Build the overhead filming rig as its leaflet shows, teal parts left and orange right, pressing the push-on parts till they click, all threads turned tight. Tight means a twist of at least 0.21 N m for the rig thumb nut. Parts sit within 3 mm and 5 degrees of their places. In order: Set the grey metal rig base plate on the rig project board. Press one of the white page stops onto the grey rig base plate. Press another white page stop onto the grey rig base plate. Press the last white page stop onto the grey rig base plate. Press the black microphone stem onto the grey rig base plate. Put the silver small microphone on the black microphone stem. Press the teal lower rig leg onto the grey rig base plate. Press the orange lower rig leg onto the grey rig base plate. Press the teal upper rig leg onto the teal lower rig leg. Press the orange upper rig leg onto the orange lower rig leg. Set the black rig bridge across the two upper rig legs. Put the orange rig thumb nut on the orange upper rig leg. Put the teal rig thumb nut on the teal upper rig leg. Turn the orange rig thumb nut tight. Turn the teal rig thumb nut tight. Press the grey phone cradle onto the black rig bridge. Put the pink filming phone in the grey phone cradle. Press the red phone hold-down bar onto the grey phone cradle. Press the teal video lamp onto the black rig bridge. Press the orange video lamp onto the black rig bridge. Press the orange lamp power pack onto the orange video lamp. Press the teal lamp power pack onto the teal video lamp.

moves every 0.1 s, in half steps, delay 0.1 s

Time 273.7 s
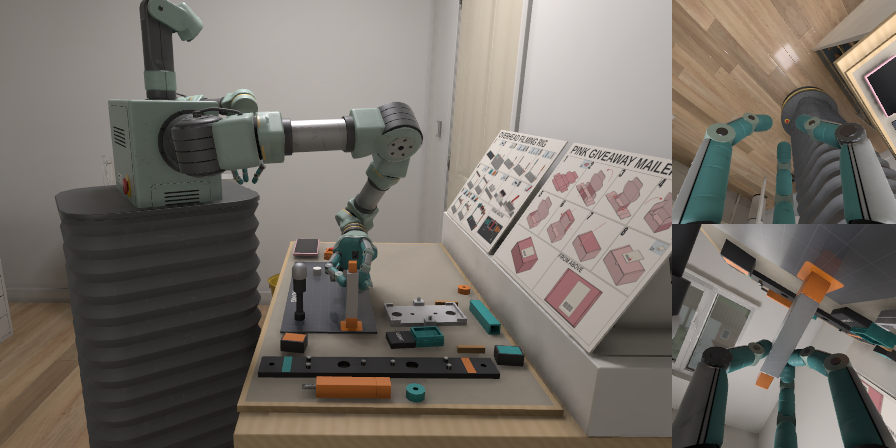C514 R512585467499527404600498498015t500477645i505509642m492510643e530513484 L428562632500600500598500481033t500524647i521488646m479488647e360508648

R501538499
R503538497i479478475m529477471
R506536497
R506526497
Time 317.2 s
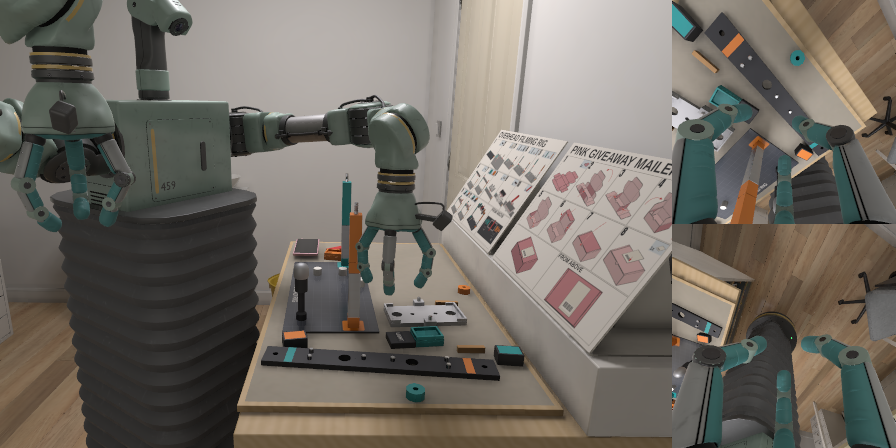C514 R427532385500600500400500506046t500469646i527516647m473516646e360491373 L525567431499600494472493404062t500519649i543476646m458477647e519508505

hold
hold
L500498503
hold
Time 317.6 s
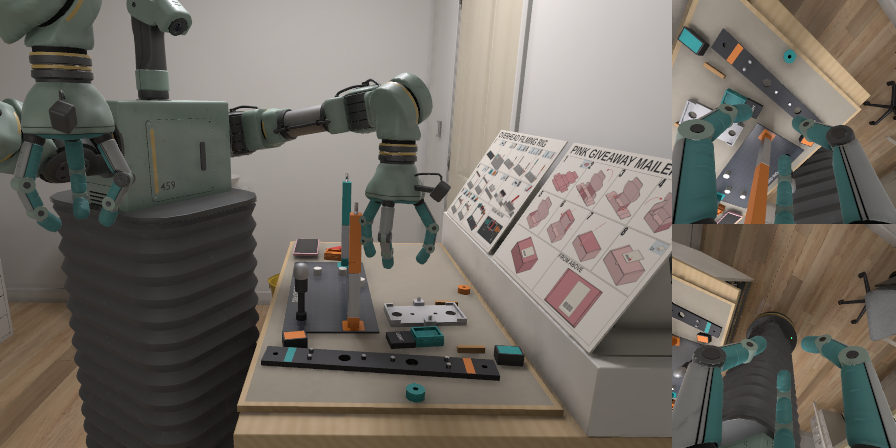C514 R426532385500600500400500506046t500469646i527516647m473516646e360491373 L525559431498600494463493407062t500519649i543476646m458477647e518502505

hold
B500500502
B500500509
B500500522
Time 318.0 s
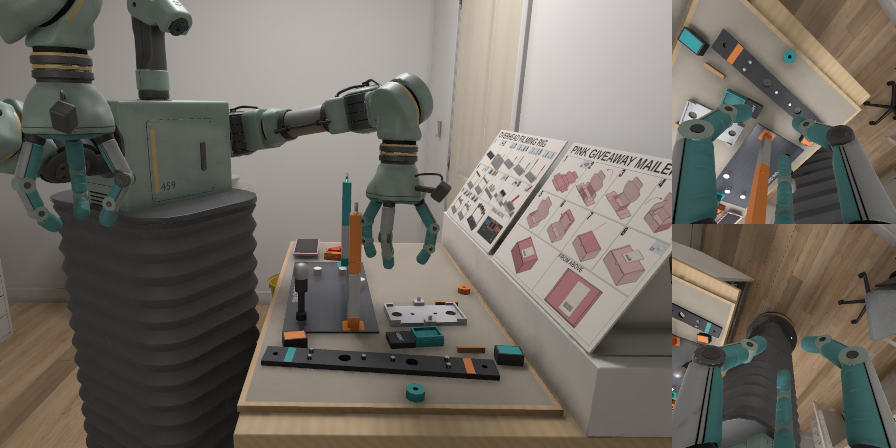C514 R427532385500600500400500506046t500469646i527516647m473516646e360491372 L525559431498600494464493407062t500519649i543476646m458477647e518502505

B500500536
B500501548
B500501559
B499501567
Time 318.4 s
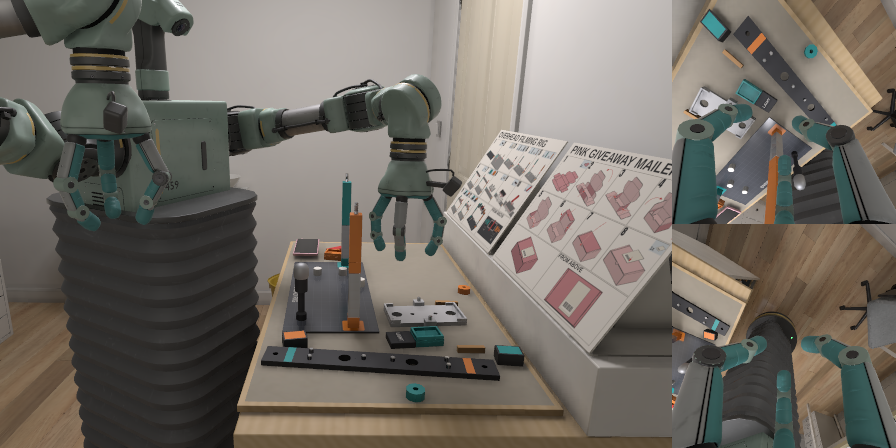C514 R439532388500600500400500496046t500469646i527516647m473516646e374491369 L532559443499600494473494404062t500519649i543476646m458477647e518502517

B499500572
B499500574
B500501574
B500501571
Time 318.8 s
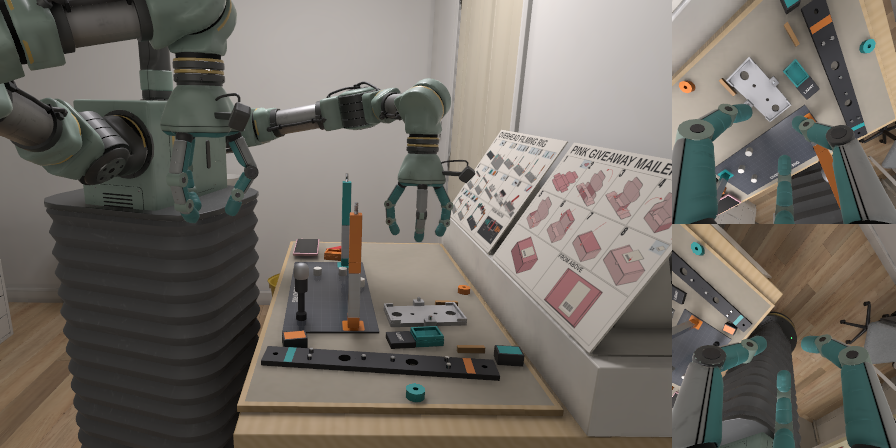C514 R463532399500600500403500475046t500469646i527516647m473516646e403491367 L542559473500600493494493400062t500519649i543476646m458477647e513502542

B500501565
B500500557
B500500547
B500500534
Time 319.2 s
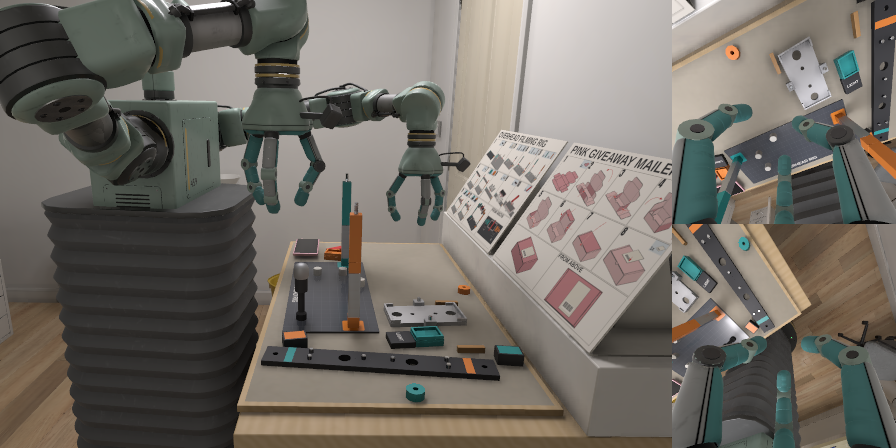C514 R484532414500600500410500457046t500469646i527516647m473516646e431491370 L547559502501600493513493401062t500519649i543476646m458477647e504502563

B500501520
hold
hold
hold
